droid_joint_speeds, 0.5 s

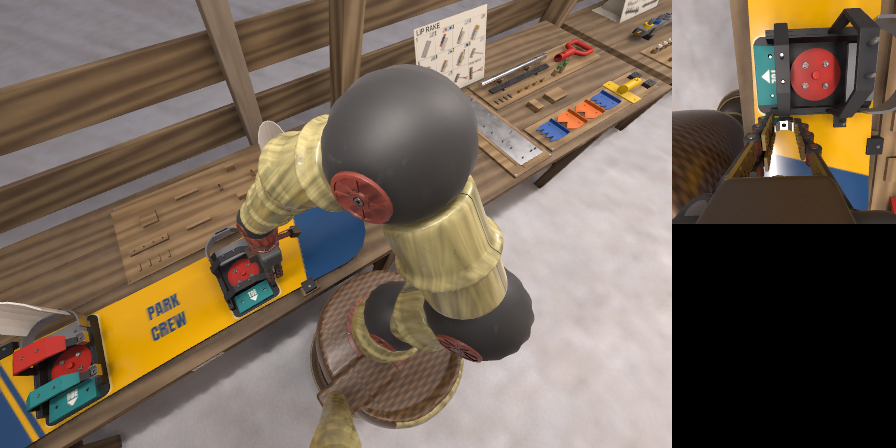R joints -21 -14 42 121 12 28 -75, 348 152 105, 2 11 -99, 100 -8 1, 29. Torso joints 220. Base. Camera 26 154 865, 38 -28 -88, -59 -81 0

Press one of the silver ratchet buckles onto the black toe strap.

[0.00, 0.04, 0.04, -0.02, 0.02, -0.06, -0.02, 1.00, 0.000, 0.000, 0.000, 0.000]
